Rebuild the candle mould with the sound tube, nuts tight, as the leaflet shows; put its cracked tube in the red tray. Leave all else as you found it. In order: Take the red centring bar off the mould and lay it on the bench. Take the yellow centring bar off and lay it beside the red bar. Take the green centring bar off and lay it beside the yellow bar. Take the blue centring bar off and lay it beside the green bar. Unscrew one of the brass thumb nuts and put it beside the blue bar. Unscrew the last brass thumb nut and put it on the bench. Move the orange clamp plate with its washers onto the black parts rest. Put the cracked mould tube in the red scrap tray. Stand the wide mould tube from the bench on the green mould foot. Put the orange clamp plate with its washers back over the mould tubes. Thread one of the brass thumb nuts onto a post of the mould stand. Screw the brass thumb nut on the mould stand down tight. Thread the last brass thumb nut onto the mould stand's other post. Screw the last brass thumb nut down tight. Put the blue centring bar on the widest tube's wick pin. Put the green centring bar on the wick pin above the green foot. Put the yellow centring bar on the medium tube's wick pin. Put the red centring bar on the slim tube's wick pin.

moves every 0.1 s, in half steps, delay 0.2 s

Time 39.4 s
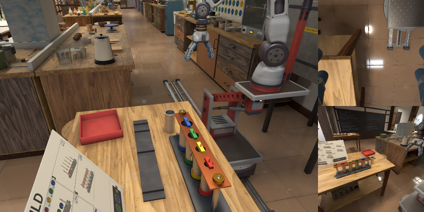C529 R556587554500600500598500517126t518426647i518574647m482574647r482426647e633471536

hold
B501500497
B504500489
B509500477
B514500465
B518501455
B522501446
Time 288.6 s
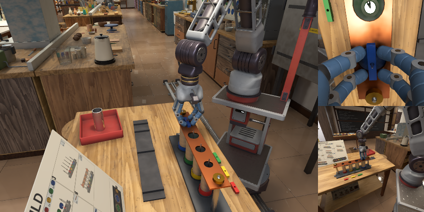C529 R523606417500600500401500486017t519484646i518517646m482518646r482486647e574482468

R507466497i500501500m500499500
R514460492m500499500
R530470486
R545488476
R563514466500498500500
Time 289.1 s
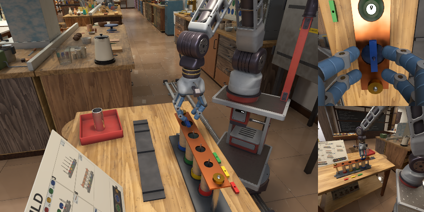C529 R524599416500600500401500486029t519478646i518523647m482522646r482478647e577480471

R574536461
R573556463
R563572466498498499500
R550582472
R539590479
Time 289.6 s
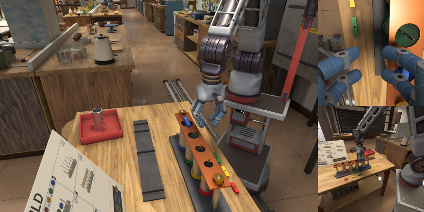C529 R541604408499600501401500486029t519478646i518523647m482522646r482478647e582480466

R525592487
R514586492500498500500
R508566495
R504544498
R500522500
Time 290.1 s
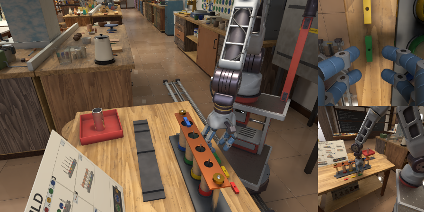C529 R550629402500600500401500484029t519478646i518523647m482522646r482478647e578490449

hold
hold
hold
hold
R500510500t500501500i500498500m500499500r500502500
R500522500t500505500i500495500m500496500r500505500
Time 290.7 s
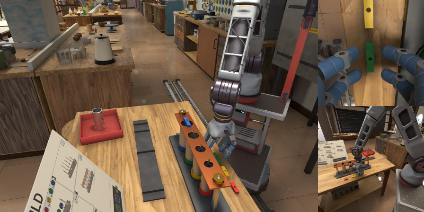C529 R550634402500600500401500484029t519478646i518523647m482522646r482478647e577492447

R500524500m500496500r500505500
R502516501t500505500i500495500m500496500r500505500
R500508500t500505500i500495500m500496500r500505500
R500502500t500504500i500495500m500496500r500505500
Rt500505500i500495500m500496500r500505500
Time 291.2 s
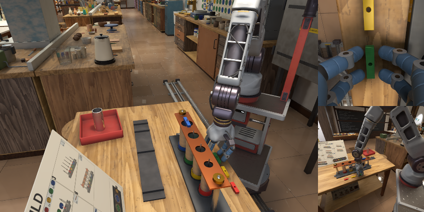C529 R551638402500600500401500484018t519483646i518517647m482518646r482483647e575494445

Rt500504500i500495500m500496500r500506500
Rt500502500i500498500m500496500r500506500
Ri500498499m500499500r500502499
Rt500505498i500492497m500493498r500507497
R500494500t500509496i500486494m500488495r500512494
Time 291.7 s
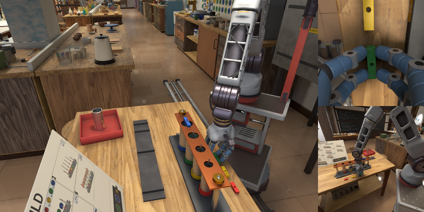C529 R551638402500600500401500484010t519488647i518513647m482514647r482489648e575494445

R500484500t500511495i500484493m500484493r500515493
R500468500m500486493
R498454499m500486494
R494434499
R489420498
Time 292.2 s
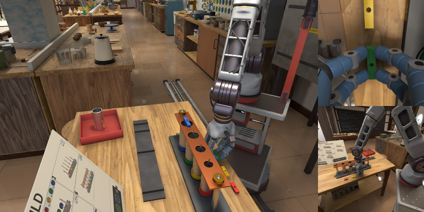C529 R551633402500600500401500484007t519489646i518512646m482513646r482490647e576492447

R482412498
R473412495
R459418494
R449426492500502500500
R439438488
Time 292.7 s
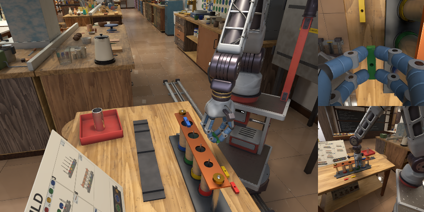C529 R544609401500600500401500484007t519489646i518512646m482513646r482490647e582482461

R435450488
R438468490
R450484493
R466504493
R483514497500502500500
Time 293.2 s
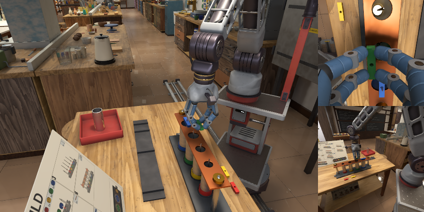C529 R529598399500600500401500485007t519489646i518512646m482513646r482490647e578483463

R494514499
hold
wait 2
R500502500
R500504500
R500508500500498500500
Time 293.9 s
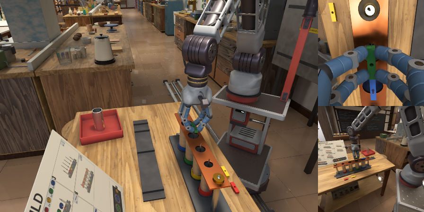C529 R526600398500600500401500485007t519489646i518512646m482513646r482490647e575485461

R500510500
R500510500
R500510500
R500512500
R500512500
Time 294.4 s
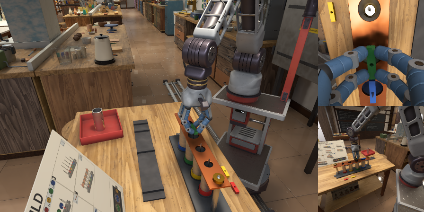C529 R526602398500600500401500485007t519489646i518512646m482513646r482490647e574485460

R500510500
R500510500
R500510500
R500510500
R500510500
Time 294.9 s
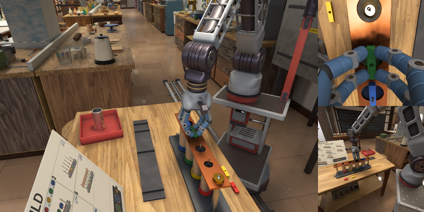C529 R526605398500600500401500485007t519489646i518512646m482513646r482490647e573486459

R500510500
R500508500
R500500500
hold
hold
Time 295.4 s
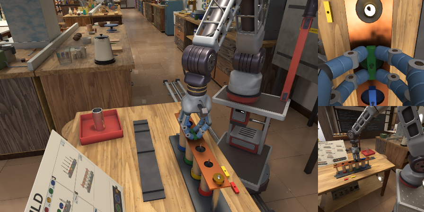C529 R526607398500600500401500485007t519489646i518512646m482513646r482490646e573487458

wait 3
Rt500509496i500486494m500487495r500514494
Rt500504498i500493497m500494497r500507497
R500502500t500499500i500500501m500499500r500500501
Ri500501500m500501500r500499500
R500500500
Rt500499500i500501500m500501500r500499500
R500498500i500501500m500501500r500499500
R500496500t500495500i500505500m500505500r500494500
R500490500t500492500i500509500m500508500r500490500
R500484500t500492500
R501476498i500505500m500504500
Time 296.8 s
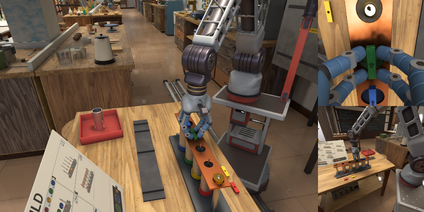C529 R526606398500600500401500485014t519485646i518515647m482516646r482487647e573487458

R507466497
R515460495
R530470486
R547488477
R564516469
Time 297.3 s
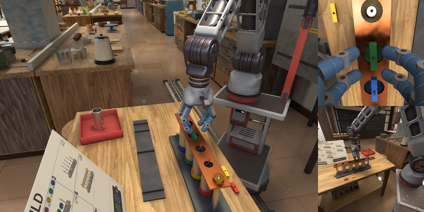C529 R528599398500600500401500485029t519478646i518523647m482523646r482478647e576484461

R573536465
R570556463
R562568468
R551582475
R539590482
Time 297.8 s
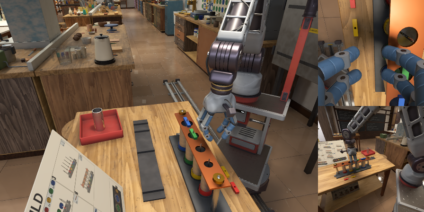C529 R544604389500600500401500485029t519478646i518523647m482523646r482478647e581485456

R523594489
R514586492
R507566497
R503544499
R500522500
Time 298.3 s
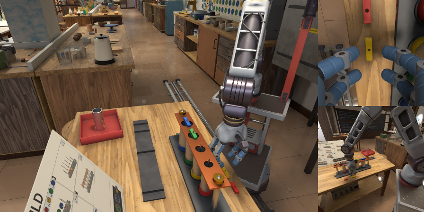C529 R553628385500600500401500485029t519477646i518523647m482523646r482478647e580494442

R500508500500498500500
hold
hold
R500510500t500501500i500498500m500499500r500503500
R501522498t500505500i500495500m500495500r500506500
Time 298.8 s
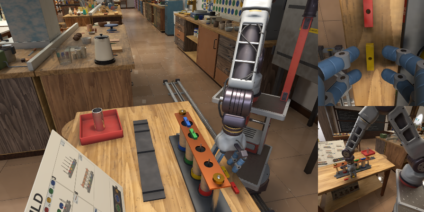C529 R553634385500600500401500484029t519477646i518523647m482523646r482478647e579497439

R501524498i500495500
R500516500t500505500i500494500m500495500r500506500
R500508500t500505500i500494500m500495500r500506500
Rt500505500i500494500m500495500r500506500
Rt500505500i500494500m500495500r500506500
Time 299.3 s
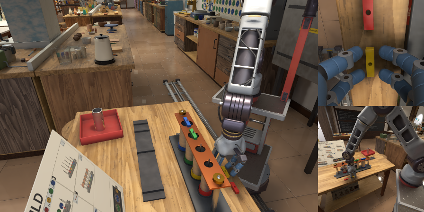C529 R553638384500600500401500484019t519483646i518518647m482518646r482484647e578499436

Rt500505500i500494500m500495500r500506500
Rt500501499i500497498m500498499r500504498
Rt500505498i500491496m500492497r500509496
R500500500t500509496i500486493m500486494r500514493
R500492500t500510495i500485493m500484493r500515492
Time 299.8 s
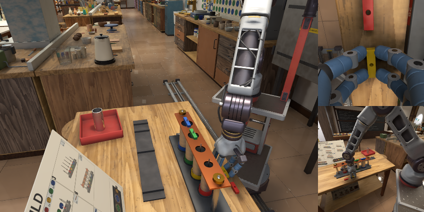C529 R553638384500600500401500484009t519487647i518513648m482514647r482489648e578500436

R500482500r500515493
R500468500t500509496m500486494
R499454502
R496434500
R489420498500502500500
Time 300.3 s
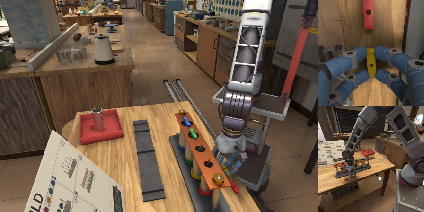C529 R553635384500600500401500484007t519488646i518511646m482513646r482490646e578498438

R480412497
R472412496
R460416492
R450426490500502500500
R439438488
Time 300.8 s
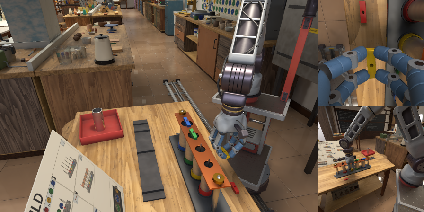C529 R549614384500600500401500485007t519488646i518511646m482513646r482490646e581489449

R434450489
R438470490502502501500
R451486491
R468504494
R483516497500500500500
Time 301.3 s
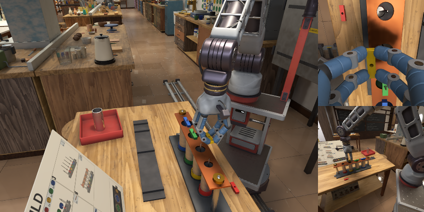C529 R532598381500600500401500486007t519488646i518511646m482513646r482490646e576489451

hold
R498504499
hold
hold
R500502500
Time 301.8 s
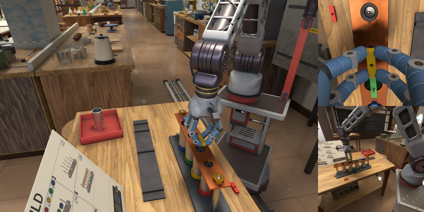C529 R529600380500600500401500486007t519488646i518511646m482513646r482490646e574491450

R500504500500502500500
R500508500
R500510500
R500510500
R500510500
R500512500
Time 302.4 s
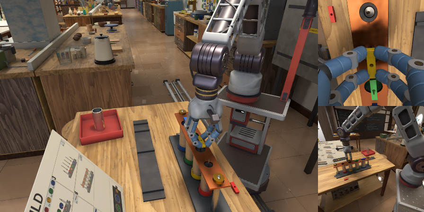C529 R529601380500600500401500487007t519488646i518511646m482513646r482490646e574491450

R500512500
R500510500
R500510500i500486494m500485493
R500510500
R500510500
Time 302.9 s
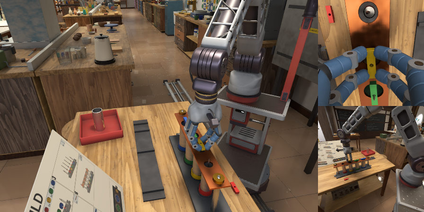C529 R529605381500600500401500487007t519488646i518511646m482513646r482490646e573492448

R500510500
R500512500
R500510500
R500500500
hold
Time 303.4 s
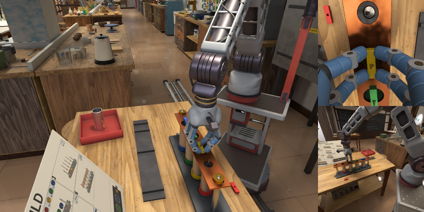C529 R529607380500600500401500487007t519488646i518511646m482513646r482490646e573493448

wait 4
R500502500t500508497i500488495m500487495r500512495
Rt500503499i500495498m500495498r500505498
Rt500499500i500501500m500501500r500500501
R500500500r500499500
Ri500501500
R502498501t500499500m500500499r500498500
R502496501t500498500i500502500m500501500r500497500
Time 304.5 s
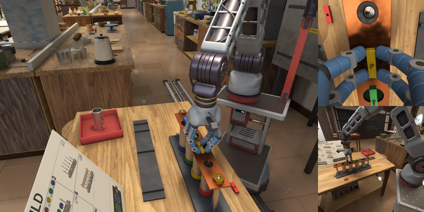C529 R529607380500600500401500487010t519487646i518513647m482515646r482489647e573493448

R500490500t500494500i500507500m500506500r500492500
R498484499t500492500i500509500m500508500r500490500
R500476500i500507500m500506500
R507464497
R514458492
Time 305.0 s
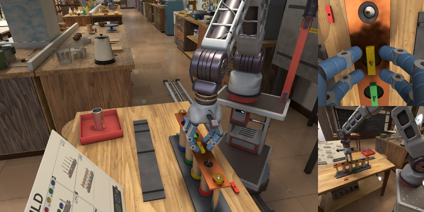C529 R529604381500600500401500487026t519479646i518521646m482521646r482479647e573492449

R530470486
R546490479500498500500
R565516472
R575538466500498500500
R572556467
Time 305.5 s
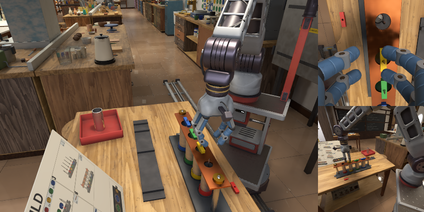C529 R537598377499600500401499487029t519478646i518522647m482522646r482477647e577489450

R562566472500498500500
R548582476
R538590481498498499500
R525592490
R515586495500498500500
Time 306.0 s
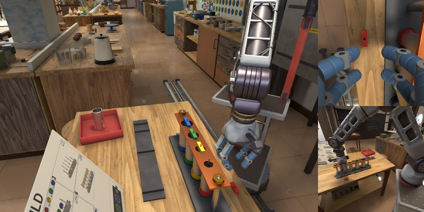C529 R553616369499600500401499485029t519478646i518522647m482522646r482477647e582495440

R508568495500498500500
R504546498
R500520500
hold
R499500502
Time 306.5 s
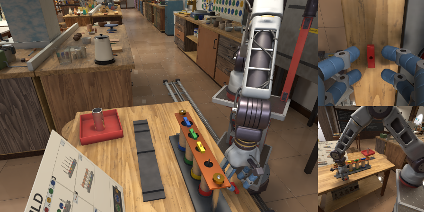C529 R557634368500600500401500484029t519478646i518522647m482522646r482477647e581504431

hold
R500502500t500501500i500498500m500499500r500502500
R500510500t500504500i500495500m500496500r500505500
R500520500r500505500
R500524500t500504500i500495500m500496500r500505500
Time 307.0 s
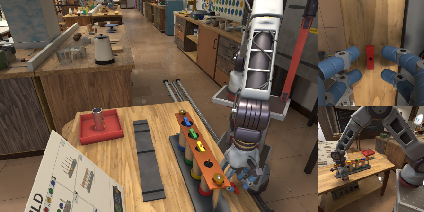C529 R556634368500600500401500484027t519478646i518521647m482522646r482478647e581504430

R500518500t500504500i500495500m500496500r500505500
R500508500t500504500i500495500m500496500r500505500
R500502500t500504500i500495500m500496500r500506500
Rt500504500i500495500m500496500r500506500
Rt500504500i500495500m500496500r500506500
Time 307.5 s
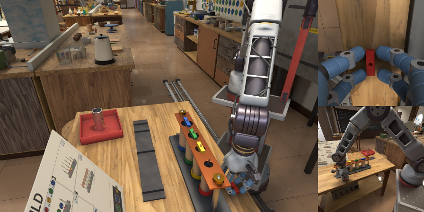C529 R556638368500600500401500484013t519485646i518514647m482516646r482486647e580506428

Rt499500500i500498499m500499500r500502499
Rt500504498i500493496m500494497r500507496
R500500500t500508496i500487494m500488495r500512494
R500492500t500510496i500485494m500485494r500515493
R500482500i500486494
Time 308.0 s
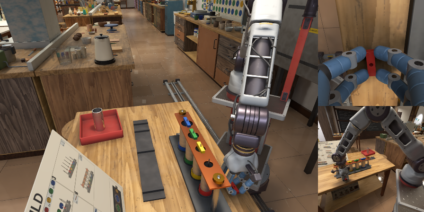C529 R556638368500600500401500484008t518487646i518511646m482514646r482489647e580506428

R500468500
R498456499m500487495
R496436500
R491418499500502500500
R485408498
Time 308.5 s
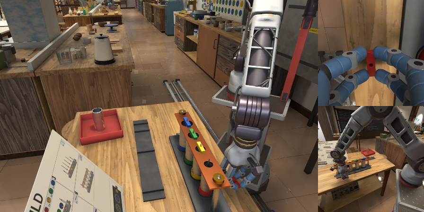C529 R556630368500600500401500484007t518488646i518511646m482513646r482490646e581503431

R479410496501502498500
R470420495501502498500
R459430494500502500500
R447448491500502500500
R439462488500502500500
